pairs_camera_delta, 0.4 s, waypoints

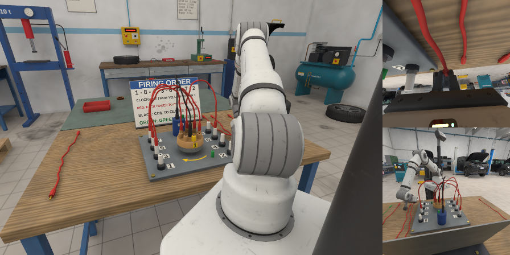R 260 74 882, 16 92 -36, 97 -9 21, 13. Base. Camera 475, 0 -91 -40

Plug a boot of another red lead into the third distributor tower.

position x=+71 y=-107 z=-54 rotation rx=+25.4 ry=+3.1 rz=+7.5 grip=-12 | base forward=+0 left=+0 turn_left=+0.0
